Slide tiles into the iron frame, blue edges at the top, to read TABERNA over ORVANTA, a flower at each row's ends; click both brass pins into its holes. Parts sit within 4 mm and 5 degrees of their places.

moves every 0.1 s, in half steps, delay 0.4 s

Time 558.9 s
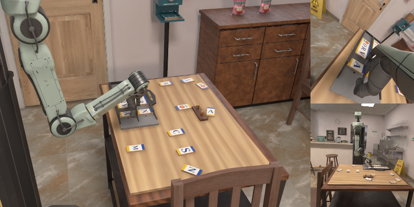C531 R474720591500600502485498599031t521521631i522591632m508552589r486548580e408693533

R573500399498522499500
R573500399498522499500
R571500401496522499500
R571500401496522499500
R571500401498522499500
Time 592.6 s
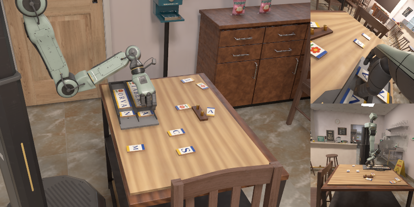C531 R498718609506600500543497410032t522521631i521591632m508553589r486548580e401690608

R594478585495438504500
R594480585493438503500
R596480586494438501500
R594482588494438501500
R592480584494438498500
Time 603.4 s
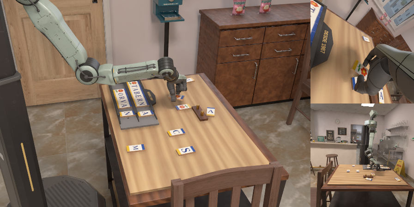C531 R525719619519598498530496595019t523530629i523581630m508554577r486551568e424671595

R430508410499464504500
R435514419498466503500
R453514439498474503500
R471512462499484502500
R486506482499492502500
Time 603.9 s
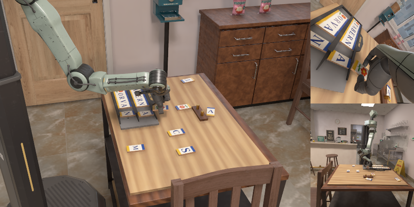C531 R504720594518598505494497600019t522530629i523581630m508554576r486552568e419672585

R495502494t499505498i501493498
Rt499504498i501494498r500500499
R500500500499500502500t500502499i501496499
R502502501m500500501r500499501
R500514503499502502500m500499502r500499502
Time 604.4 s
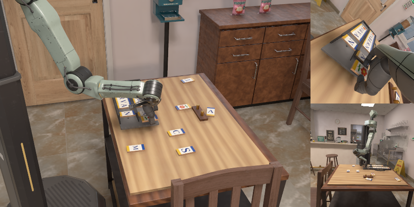C531 R495723582517598507477497597019t522530629i523581630m508554576r486552568e418672582

R498524506499504502500
R497524508500504500500
R497518510
R496510519
R492506531
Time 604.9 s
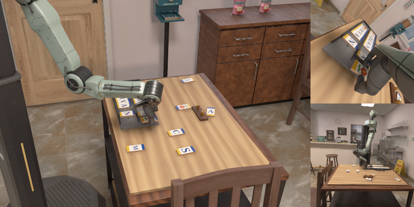C531 R495724582516599506477497597019t522530629i523582631m508554577r486551568e418672582

R490506535
R490508535m500500501r500500501
R491508536t500503498i501495498m500501500r500501500
R494508533t500504498i501494498m500501499r500500499
R495506521t500505498
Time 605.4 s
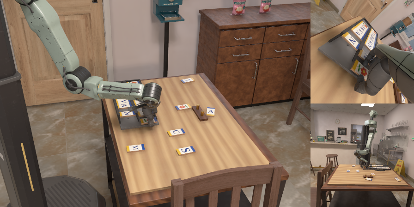C531 R494728587516599506479497598018t522530629i523582631m508553578r486551569e416673585

Ri501493498m500500498r500500499
Rt499506497i501492497
Rr500501499
R500500500500500500500
Ri501492498
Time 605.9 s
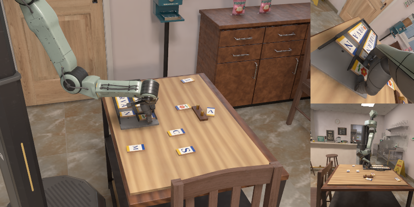C531 R492728595516598507479497598019t522530629i523581630m508554577r486551568e412675588

hold
R500500500
Rt500505498i501493498
Rt500502499i500497499
Rt500499500i500500499
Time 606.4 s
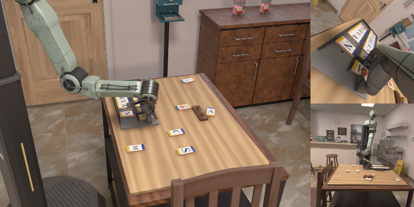C531 R492728595516598507479496598018t521530629i523581631m508554576r486552567e412675588

Ri500501500
Rt500499500i500501500
Rt500499500i500501500
Rt500497500i500502500
Rt500493501i499507500m500499503r500499502
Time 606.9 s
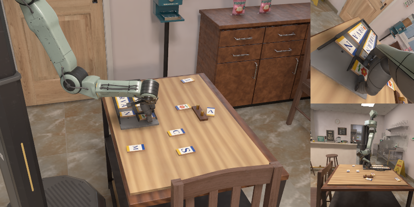C531 R492728595516598507479496598020t521529629i523582631m508554576r486552567e412675588

Rt499492503i498510502m500499507r500497507
Rt500495502i499507502r500497508
Ri499502501m500500507r500498508
R500504500i500499500m500500507r500499506
hold
R497496498512500504500t501498501i500499500m500500504
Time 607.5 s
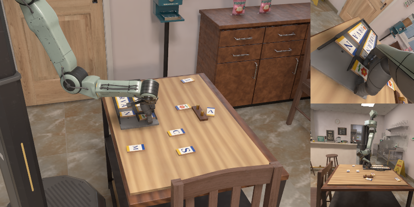C531 R492728595516598507479496598029t521523630i522589631m508553579r486551570e412675588

R495486496530498507500i500499500
R493486510528498505500t501498500
R492494529t500500499
R490502542
R490500545t500501500
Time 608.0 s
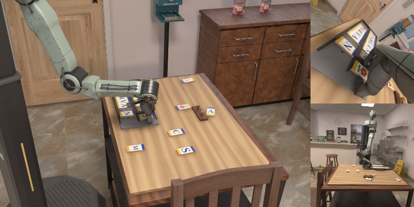C531 R491728595515598510479493598031t521521631i521591632m508553589r487548579e413675587

R493500534t500501500
R495500521
R497500515
R497500515
R496500512
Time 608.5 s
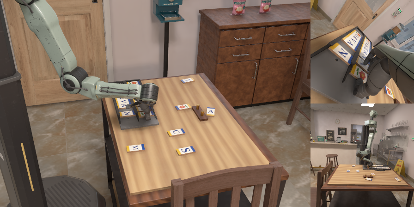C531 R489726604512597522478481596032t522521631i521591632m508553590r487548579e411676589

R498500506t499501500
hold
hold
R501500496
R503494490t499502499
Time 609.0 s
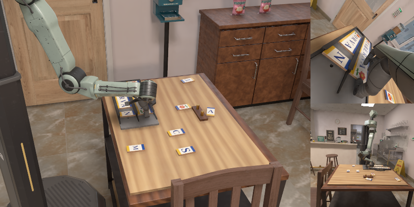C531 R488726607512597522479481596033t522520631i521591632m508553590r487548579e410676590

R505480486
R504470488
R507470500t501499500
R514472518498498499500
R530462541
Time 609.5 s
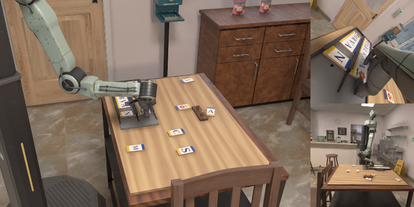C531 R488725606512597522478481596031t521522631i521591632m508553590r487548579e410676589

R543450560498496496500
R554444576496496495500
R558442584499496494500
R558440587499496494500
R558440587497496493500
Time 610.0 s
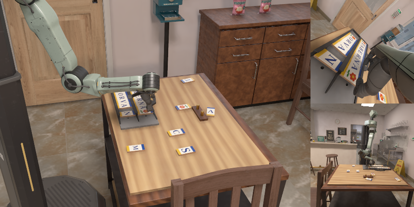C531 R493715611513597521477482596031t522521630i521591632m508553590r487548579e416674591

R560440585497496493500
R560442585499496494500
R561440586500496493500
R560440585499496492500
R560440585499496492500
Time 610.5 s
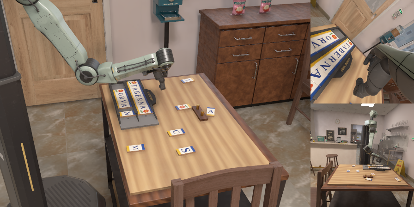C531 R508700632517597519473486595031t522521630i521591632m508553590r487548579e428668597

R560440585499494492500
R560440585497494493500
R560442585499496494500
R560440585500496493500
R558442581499496492500
